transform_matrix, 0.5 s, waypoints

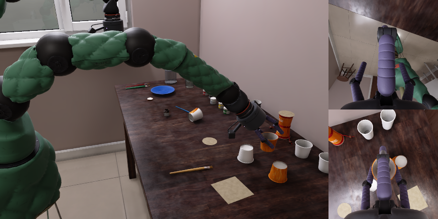R 587 -762 122, 35 -61 -72, -57 -74 35, 58. L 582 -93 348, 0 0 -100, 0 -100 0, 102. Camera -306 -861 624, 78 47 -42, 50 -86 -3
right matrix: 0.746 -0.569 0.345 0.587 -0.286 -0.742 -0.606 -0.762 0.601 0.354 -0.717 0.122; gripper: 0.058
left matrix: 1.000 0.000 -0.002 0.582 0.000 -1.000 0.002 -0.093 -0.002 -0.002 -1.000 0.348; gripper: 0.102

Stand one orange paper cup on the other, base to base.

right matrix: 0.741 -0.583 0.333 0.544 -0.300 -0.732 -0.612 -0.817 0.601 0.354 -0.717 0.112
left matrix: 1.000 0.001 -0.001 0.582 0.001 -1.000 0.001 -0.093 -0.001 -0.001 -1.000 0.348
